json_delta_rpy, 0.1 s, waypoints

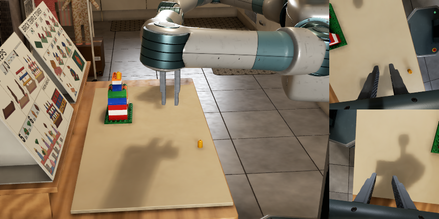R 534 -243 83, 0 0 -100, 98 19 0, 43. L 483 108 137, 1 0 -100, -100 -4 -1, 28. Base. Camera 289 1445 711, 14 -90 -41, -99 -15 -2

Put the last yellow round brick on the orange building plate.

{"right": {"position": {"x": 0.3, "y": -0.1, "z": 0.1}, "rotation": {"roll": 0.2, "pitch": 0.0, "yaw": 0.0}}, "left": {"position": {"x": -63.9, "y": 40.0, "z": -34.7}, "rotation": {"roll": 0.2, "pitch": 0.8, "yaw": 0.1}}, "base": {"forward": 0.0, "left": 0.6, "turn_left": 0.0}}
